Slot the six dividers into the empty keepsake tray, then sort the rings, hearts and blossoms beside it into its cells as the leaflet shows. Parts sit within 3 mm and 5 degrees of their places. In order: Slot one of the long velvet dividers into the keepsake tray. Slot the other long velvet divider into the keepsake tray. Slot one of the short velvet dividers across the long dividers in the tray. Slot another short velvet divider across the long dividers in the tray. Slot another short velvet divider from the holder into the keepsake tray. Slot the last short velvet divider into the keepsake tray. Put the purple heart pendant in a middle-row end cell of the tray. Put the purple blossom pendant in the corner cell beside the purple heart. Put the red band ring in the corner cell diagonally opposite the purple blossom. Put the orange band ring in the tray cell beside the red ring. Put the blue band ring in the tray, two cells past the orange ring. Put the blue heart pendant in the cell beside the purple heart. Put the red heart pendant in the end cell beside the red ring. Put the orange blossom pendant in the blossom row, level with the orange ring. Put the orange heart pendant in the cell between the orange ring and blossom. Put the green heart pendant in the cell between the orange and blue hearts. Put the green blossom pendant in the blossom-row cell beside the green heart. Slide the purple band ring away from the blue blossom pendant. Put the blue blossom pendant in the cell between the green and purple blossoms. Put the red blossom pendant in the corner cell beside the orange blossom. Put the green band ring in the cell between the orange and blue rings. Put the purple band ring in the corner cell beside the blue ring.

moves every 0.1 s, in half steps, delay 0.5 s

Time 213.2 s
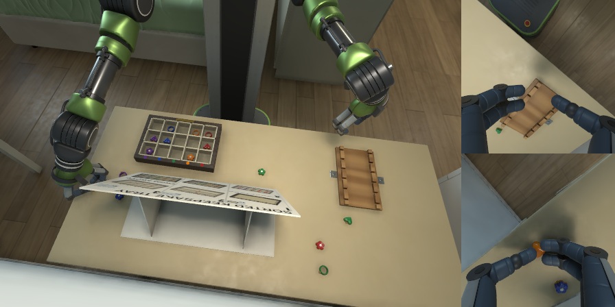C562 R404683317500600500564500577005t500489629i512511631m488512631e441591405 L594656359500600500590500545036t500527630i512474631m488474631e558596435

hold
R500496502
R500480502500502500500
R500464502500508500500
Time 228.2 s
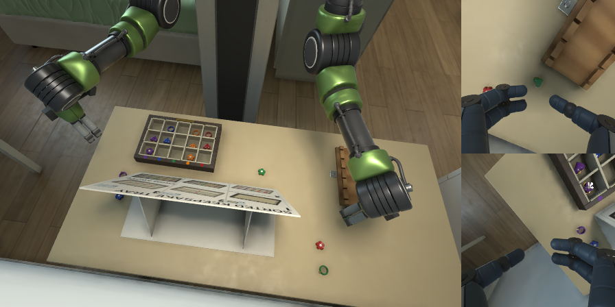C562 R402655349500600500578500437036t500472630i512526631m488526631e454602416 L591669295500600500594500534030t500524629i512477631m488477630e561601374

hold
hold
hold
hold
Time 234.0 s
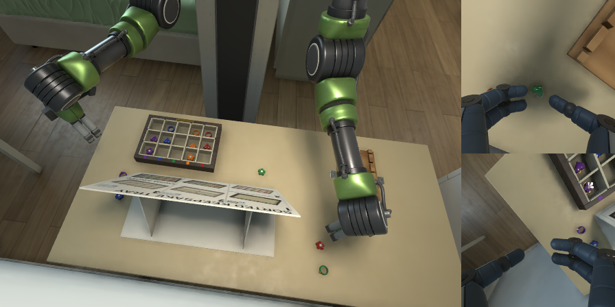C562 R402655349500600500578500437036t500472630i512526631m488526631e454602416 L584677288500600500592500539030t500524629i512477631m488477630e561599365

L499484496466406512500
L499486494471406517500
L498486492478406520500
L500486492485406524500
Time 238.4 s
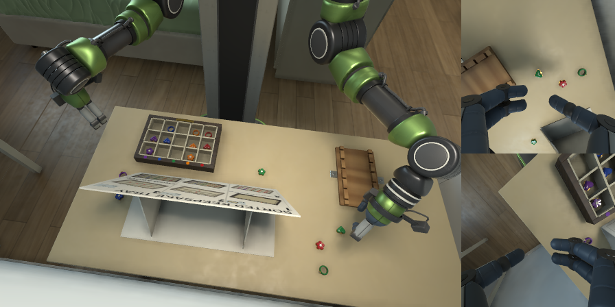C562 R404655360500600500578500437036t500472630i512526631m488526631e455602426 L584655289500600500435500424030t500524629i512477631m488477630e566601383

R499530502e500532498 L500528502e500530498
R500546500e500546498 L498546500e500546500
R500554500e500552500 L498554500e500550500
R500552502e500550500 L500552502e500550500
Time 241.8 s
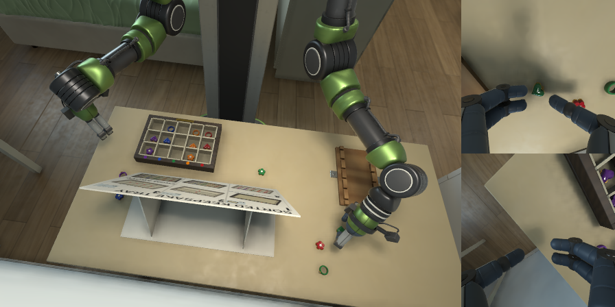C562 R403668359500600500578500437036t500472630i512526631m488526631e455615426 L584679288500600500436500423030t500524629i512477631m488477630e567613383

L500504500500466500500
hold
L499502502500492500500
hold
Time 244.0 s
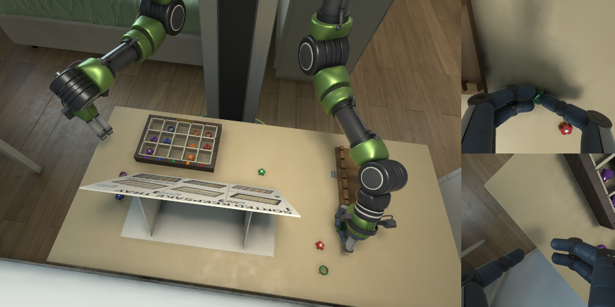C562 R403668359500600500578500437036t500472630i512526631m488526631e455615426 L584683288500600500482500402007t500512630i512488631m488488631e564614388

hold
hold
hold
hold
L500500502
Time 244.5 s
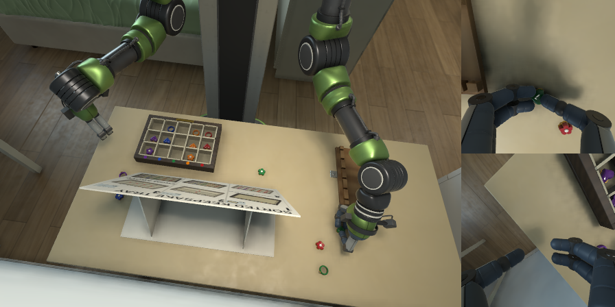C562 R403668359500600500578500437036t500472630i512526631m488526631e455615426 L584683288500600500482500402006t500511629i512488631m488489631e564614388

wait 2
L500492502
L500480500
L500456498
L496436501500504498500
L484422518504520489500
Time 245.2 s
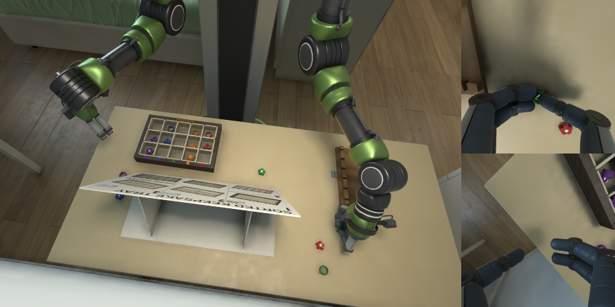C562 R403668359500600500578500437036t500472630i512526631m488526631e455615426 L584683288500600500482500402005t500511629i512489631m488489631e564614388

L468424538508540480500
L452452557513564468500
L444488569515580459500
L441510572515592457500
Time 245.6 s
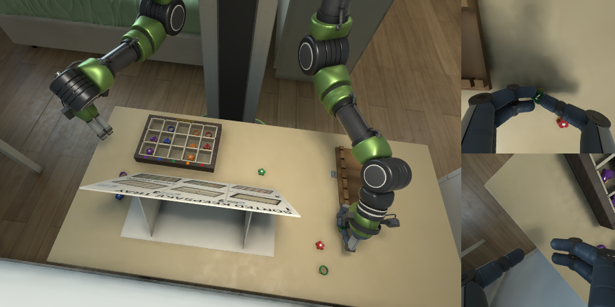C562 R403668359500600500578500437036t500472630i512526631m488526631e455615426 L584678288500600500482500402005t500511629i512489631m488489631e564614388

L440514570513596458500
L443512565514598462500
L445508562512598464500
L446506560511598467500
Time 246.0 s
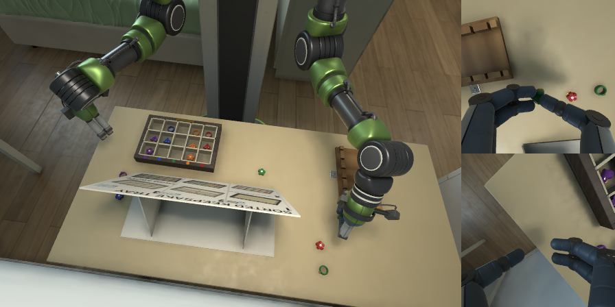C562 R403668359500600500578500437036t500472630i512526631m488526631e455615426 L579667295515599503457509410005t500511629i512489631m488489631e562615393

L444502558510598471500
L444500558510596473500t500498500m500503498
L444500558511596475500
L443500563511596477500
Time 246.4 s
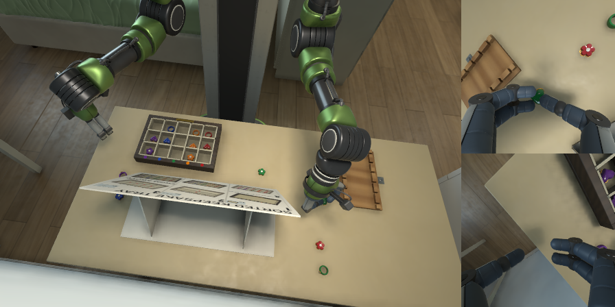C562 R403668359500600500578500437036t500472630i512526631m488526631e455615426 L569670307540592494419531450005t500511629i512489631m488489631e559616404

L443500565511598479500
L443498571512598481500
L446498574514598482500
L448498582515598484500
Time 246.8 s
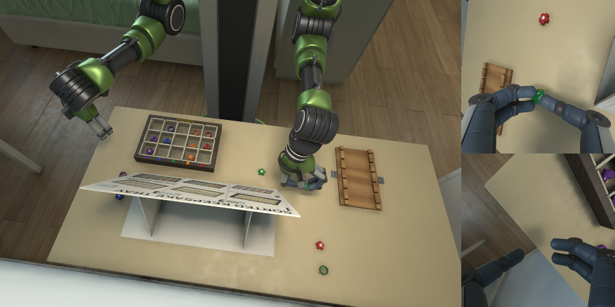C562 R403668359500600500578500437036t500472630i512526631m488526631e455615426 L560670315546585475412548498005t500511629i512489631m488489631e561615415

L451498588517600486500
L455496595518600490500
L460496602520600489500
L467494611522602491500
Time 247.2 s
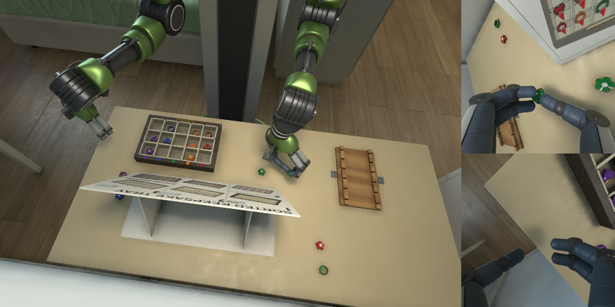C562 R403668359500600500578500437036t500472630i512526631m488526631e455615426 L548670328534581452440558555005t500511630i512489631m488489630e566613425

L475494611524596490500
L486494579517568494500
L495498540510534498500
hold
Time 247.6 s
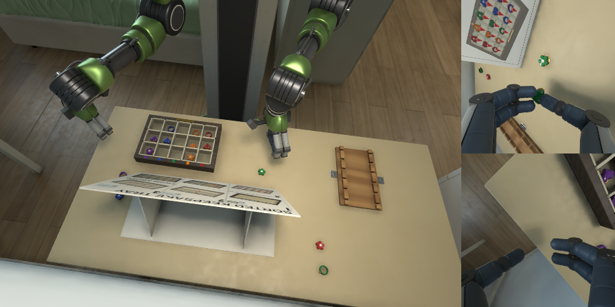C562 R403668359500600500578500437036t500472630i512526631m488526631e455615426 L539669343509584447489554583005t500511630i512489631m488489630e575609433

hold
hold
hold
hold
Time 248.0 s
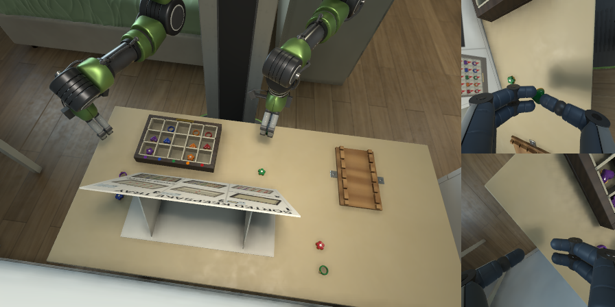C562 R403668360500600500578500437036t500472630i512526631m488526631e455615426 L535668361489590458536543583005t500511630i512489631m488489630e585605438

hold
hold
hold
L489496531504536501500
L476492557509574502500
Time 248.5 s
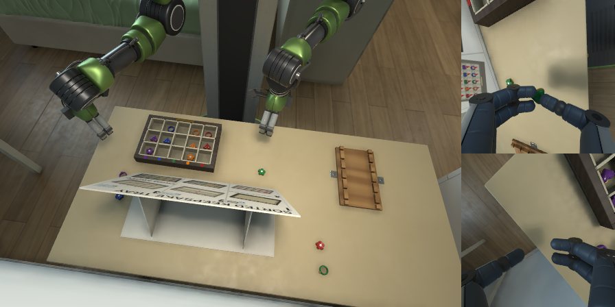C562 R403668359500600500578500437036t500472630i512526631m488526631e455615426 L535669361488590459538542582005t500511630i512489631m488489630e586604439

L453498554509602502500
L431506522504608501500
L409514491497606503500
R500500500 L392514470491606506500t500497498
L387512467487604505500
L388508471484604504500
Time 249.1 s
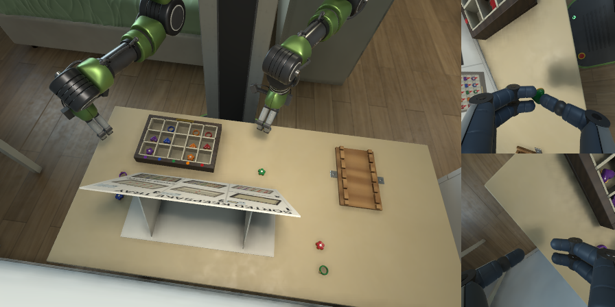C562 R403668359501600500578500437036t500472630i512526631m488526631e455615426 L533668366480591464552541575005t500511630i512489631m488489630e589603439

L394506478484604500500
L399502481483602496500
L404498484481602490500
L408496487480602486500
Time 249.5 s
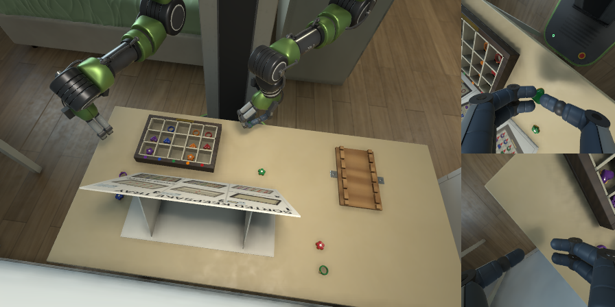C562 R403668359500600500578500437036t500472630i512526631m488526631e455615426 L518670367461591484587542527005t500511630i512489631m488489630e588607429

L410492486479602482500
L414488485477600481500
L416482483474600477500
L418480482471598474500
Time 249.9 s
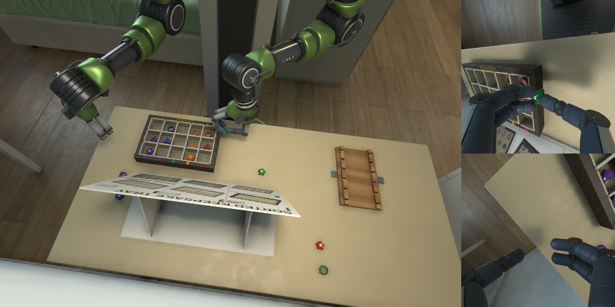C562 R403668359500600500578500437036t500472630i512526631m488526631e455615426 L498671363456590503584542466005t500511629i512489631m488489630e578613416

L422486482471590472500
L430498482473578473500
L454520486481554482500
L476534493489530490500
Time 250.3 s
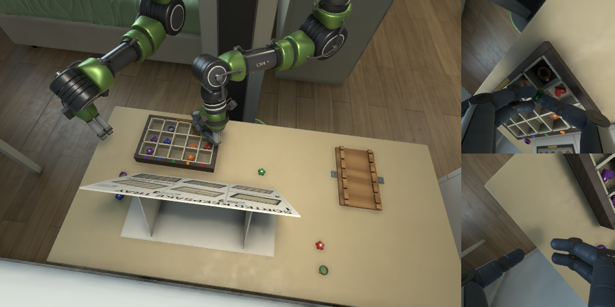C562 R403668359500600500578500437036t500472630i512526631m488526631e455615426 L482670360472595515550528418005t500511629i512489631m488489630e565615406

L494532499
hold
L502504501499500502500
hold
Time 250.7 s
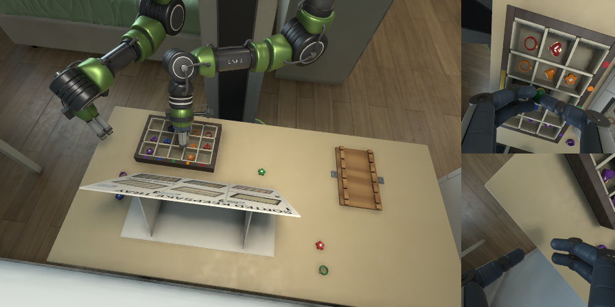C562 R403668359500600500578500437036t500472630i512526631m488526631e455615426 L468668356496600508499508400005t500511629i512489631m488489630e552615400

L502500501
hold
hold
L500502502
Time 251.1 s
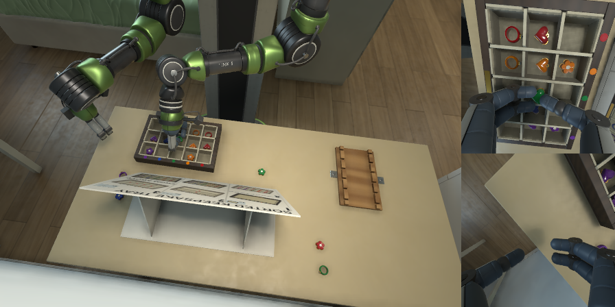C562 R403668359501600500578500437036t500472630i512526631m488526631e455615426 L465673355501600503486504401005t500511629i512489631m488489630e548615399

L499504502
L497508503
L499508502
L500506502
hold
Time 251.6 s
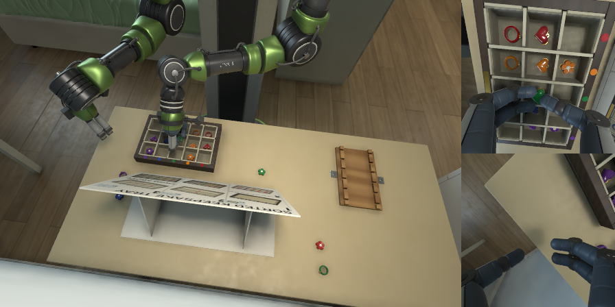C562 R403668359501600500578500437036t500472630i512526631m488526631e455615426 L465674355500600503486503401005t500511629i512489631m488489630e549615399

hold
L502500501
hold
hold
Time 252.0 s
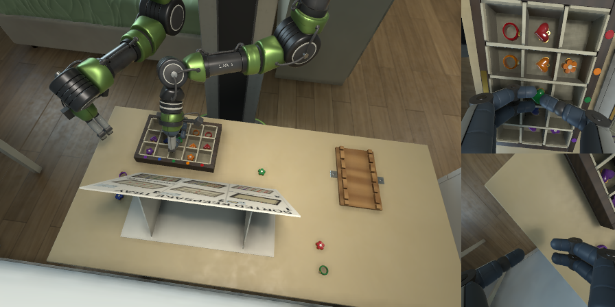C562 R403668359501600500578500437036t500472630i512526631m488526631e455615426 L464675355501600503486503401005t500511629i512489631m488489630e548615399

hold
hold
L502498501
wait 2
Lt500499499i500502499m500501499
Lt500501500i500501500m500501500
Lt500502500i500498500m500498500
Lt500503500i500497500m500497500
Lt500505500i500494500m500494500
Lt500513500i500487500m500487500
hold
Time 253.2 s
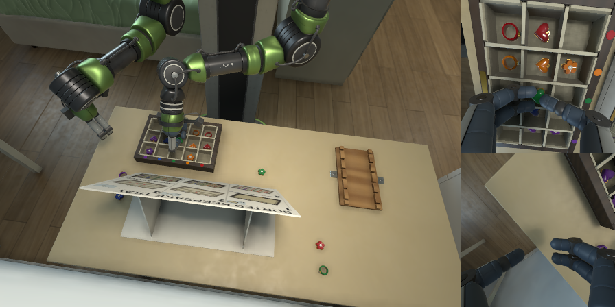C562 R403668359501600500578500437036t500472630i512526631m488526631e455615426 L465675355500600503486503401005t500511629i512489631m488489630e548615399

Lt500509500
Lt500506501
Lt500504501
L504488501500498500500
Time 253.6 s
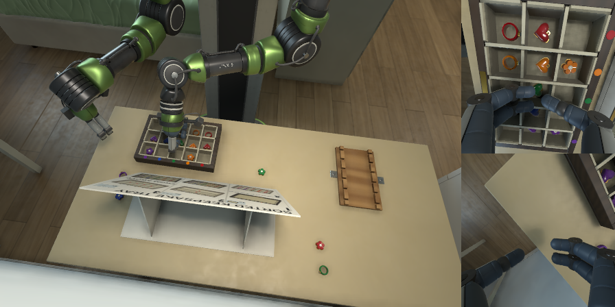C562 R403668359501600500578500437036t500472630i512526631m488526631e455615426 L465675355500600503486503401011t500514629i512487631m488487630e548615399

L506468501500496500500t500501500
L529450493500482500500t500499500
L566444482500460500500
L607452473498434500500
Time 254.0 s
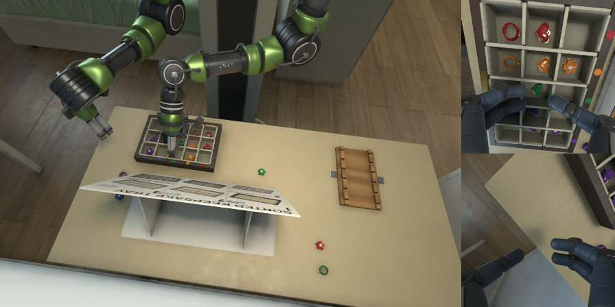C562 R403668359501600500578500437036t500472630i512526631m488526631e455615426 L465675355500600503486503401033t500525629i512476631m488476630e548615399

L635470464498416500500
L651486460498404499500
L656494457500400498500
L658496456500398498500
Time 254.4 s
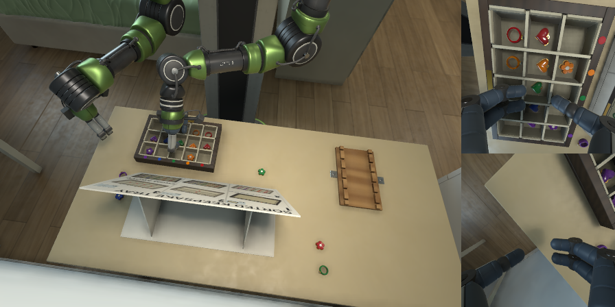C562 R403668359501600500578500437036t500472630i512526631m488526631e455615426 L466671355500600503490503401035t500527630i512475631m488475630e549615399

L658498456500398498500
L658498456499398496500
L659498458498398499500
L657498459492398502500
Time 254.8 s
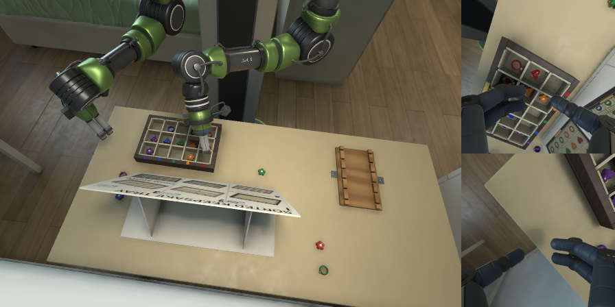C562 R403668359501600500578500437036t500472630i512526631m488526631e455615426 L487665349498600502535503406034t500526630i512475631m488475630e559616402

L659498460485398508500
L654498457480398509500
L648498455476400510500
L629500447472400513500
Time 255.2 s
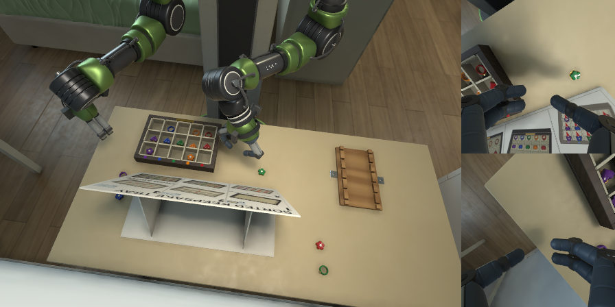C562 R403668359501600500578500437036t500472630i512526631m488526631e455615426 L511664341497600501579503439034t500526630i512475631m488475630e565615408

L604500436469402516500
L577502424467402518500
L554502415468404522500
L536504409469408526500
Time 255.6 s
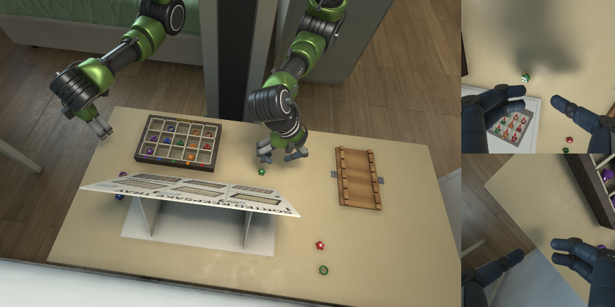C562 R403668359501600500578500437036t500472630i512526631m488526631e455615426 L542664332494599492600507504034t500526630i512475631m488475630e565615414

L522504402474410529500
L513504398479412534500
L508502395486412536500
L508510393496412536500
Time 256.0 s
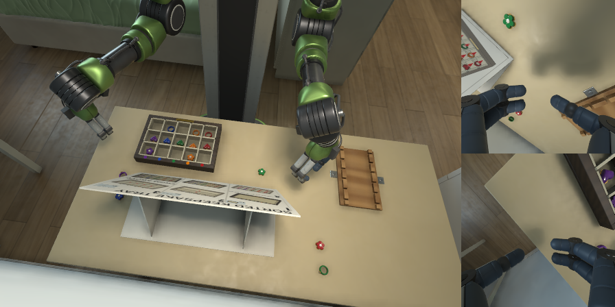C562 R403668359501600500578500437036t500472630i512526631m488526631e455615426 L562664321495596471579522558034t500526630i512475631m488475630e560615412

L508522393508412535500
L507542406521422530500
L505566427534440523500
L502568454539462516500
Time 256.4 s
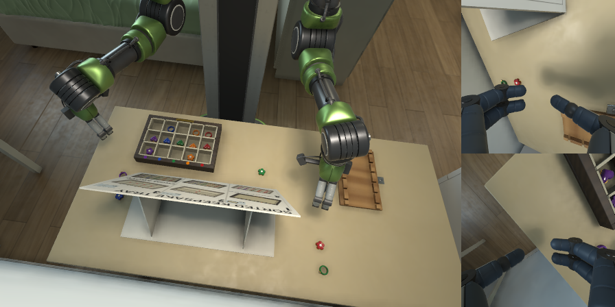C562 R403668359500600500578500437036t500472630i512526631m488526631e455615426 L567664303501589454531543584034t500526630i512475631m488475630e559616399

L501548479536482512500
L501524496527494510500
L502506501516500507500
L501500504
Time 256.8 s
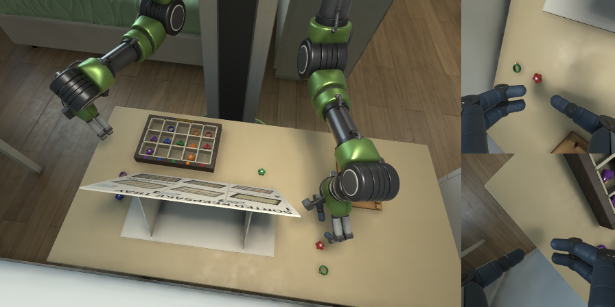C562 R403668359500600500578500437036t500472630i512526631m488526631e455615426 L568669284506591459475541588034t500526630i512475631m488475630e562612378

hold
hold
hold
hold
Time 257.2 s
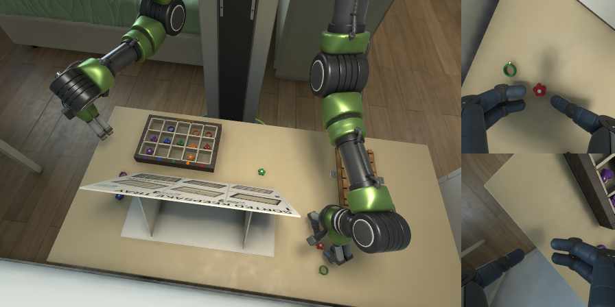C562 R404668359500600500578500437036t500472630i512526631m488526631e455615426 L568679278503598480457519588034t500526630i512475631m488475630e564604358

hold
hold
hold
L499498502
hold
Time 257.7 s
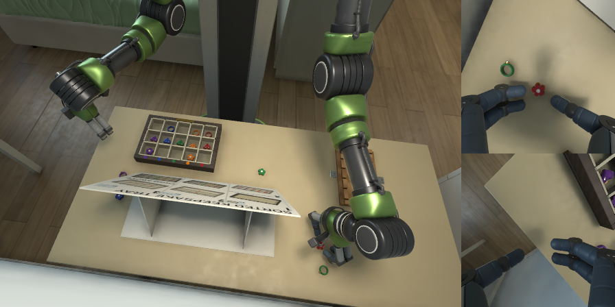C562 R403668359500600500578500437036t500472630i512526631m488526631e455615426 L568679278502599483457516589034t500526630i512475631m488475630e565603356

hold
L498506499506502501500
L497512497515504503500
L499516494523504503500
L499514496528502504500
L500508500521500503500
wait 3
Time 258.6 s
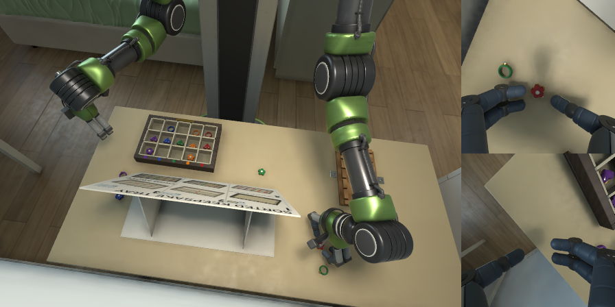C562 R403668360500600500578500437036t500472630i512526631m488526631e455615426 L568680278501599487458513590034t500526630i512475631m488475630e565601353

hold
L500502502500500498500t500496500i500504500m500504500
L502504500500502498500t500495500i500505500m500505500
L500504502t500495500i500505500
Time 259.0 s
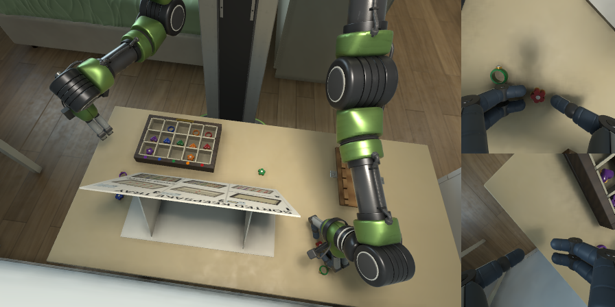C562 R403668359500600500578500437036t500472630i512526631m488526631e455615426 L568682278500600500459500591034t500526630i512475631m488475630e566592341

L500502502t500495500i500505500m500505500
Lt500495500i500505500m500505500
Lt500495500i500505500m500505500
Lt500495500i500505500m500505500
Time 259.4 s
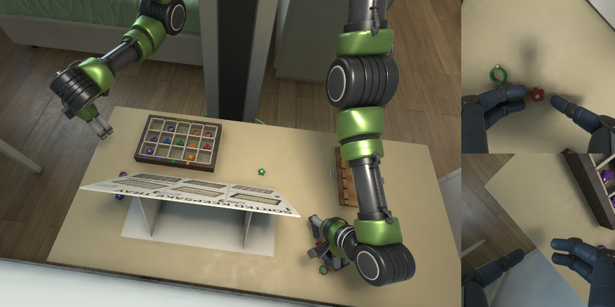C562 R403668360500600500578500437036t500472630i512526631m488526631e455615426 L568682278500600500459500591033t500525630i512476631m488476630e566592341

Lt500495500i500505500m500505500
Lt500495500i500505500m500505500
Lt500499499i500501499m500500501
Lt500497498i500502498m500501499
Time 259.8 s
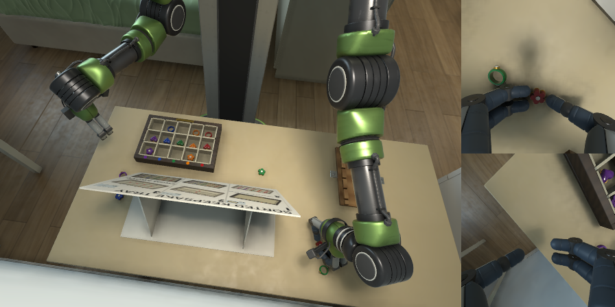C562 R403668359500600500578500437036t500472630i512526631m488526631e455615426 L568683278500600500460500592020t500519630i512482631m488482630e566591340

Lt500496497i500503497m500502498
Li500504498m500503498
hold
hold
